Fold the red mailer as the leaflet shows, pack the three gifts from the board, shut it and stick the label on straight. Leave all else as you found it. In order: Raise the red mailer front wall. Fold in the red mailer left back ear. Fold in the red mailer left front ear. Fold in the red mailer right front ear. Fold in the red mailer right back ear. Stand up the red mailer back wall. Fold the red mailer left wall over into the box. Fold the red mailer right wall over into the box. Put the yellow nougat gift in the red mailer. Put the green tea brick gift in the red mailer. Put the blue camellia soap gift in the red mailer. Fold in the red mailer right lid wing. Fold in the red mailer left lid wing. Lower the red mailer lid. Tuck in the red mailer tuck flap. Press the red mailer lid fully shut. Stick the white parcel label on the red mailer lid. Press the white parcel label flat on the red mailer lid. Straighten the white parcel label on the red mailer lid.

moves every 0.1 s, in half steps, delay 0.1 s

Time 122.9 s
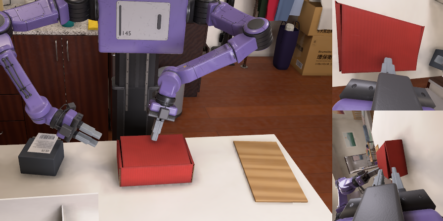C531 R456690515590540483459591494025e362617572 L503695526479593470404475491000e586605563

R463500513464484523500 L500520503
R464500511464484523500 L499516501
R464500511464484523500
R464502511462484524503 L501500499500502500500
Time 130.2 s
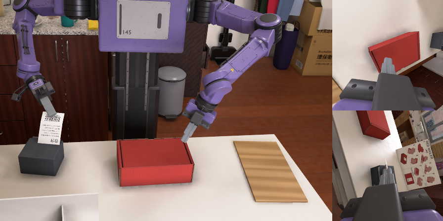C531 R415682536556547431498418443000e362618644 L527679506463593494411466531000e597603572

R610486439500492500500
R621486451499492499500
R629490466499492499500
R627494475500492500500
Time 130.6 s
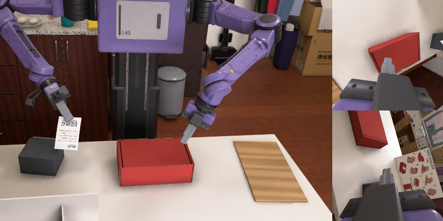C531 R434679525559547434500418442000e351607609 L527680505463593494411466531000e597603572

R625496485500492500500
R625498494500492500500
R626498498500490500500
R626500498500490500500e572512363
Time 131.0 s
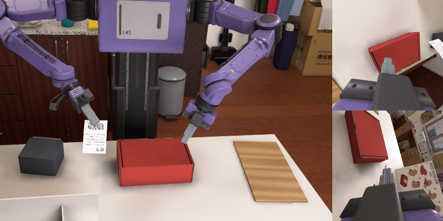C531 R457678522563546437503418442000e355611584 L527680505463593494411466531000e597603572

R626500495500490500500e592496358
R626500492500492500500e611480357
R626500492500492500500e630468367
R625502491500490500500e642458383
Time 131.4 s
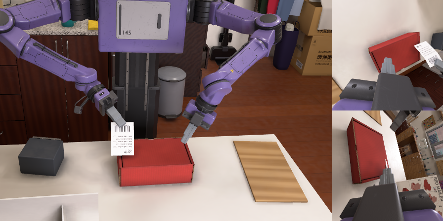C531 R479678521566546441506418443000e370611560 L527680505463593494411466531000e597603572

R602500493
R560500497
R523500501
hold
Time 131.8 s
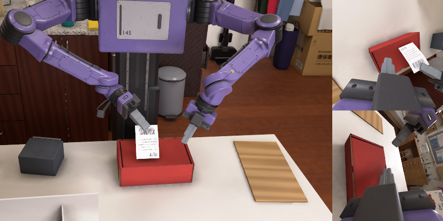C531 R498679519568546444508418443000e391606543 L528680505463593494411466531000e597603572

hold
hold
R501516501 L472510499
R501534504 L442520496
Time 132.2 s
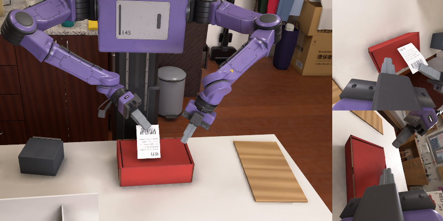C531 R498679519569546444508418443000e391606543 L527680505463593494411466531000e597603572

R498548510 L417528495
R494548514 L413530494
R494546517e504536502 L414532495e445520464
R496546520e504538504 L417534495e448526464
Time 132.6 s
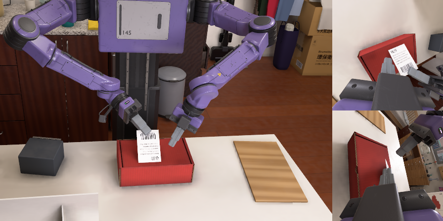C531 R498685521569546444508418443000e393611543 L515684504463593494411466531000e589603565

R499546520e506538503 L420538495e442530469
R498546515e508534503 L425540496e442528469
R498532510e506526503 L448540496
L473538500
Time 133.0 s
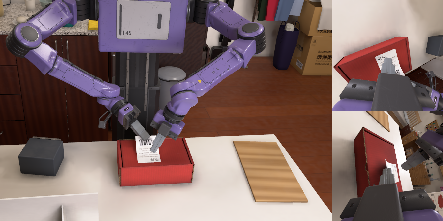C531 R497694524569546444508418443000e394617543 L501690503463593494411466531000e579608559

L496536501
L503534503
L503524500
L500510500
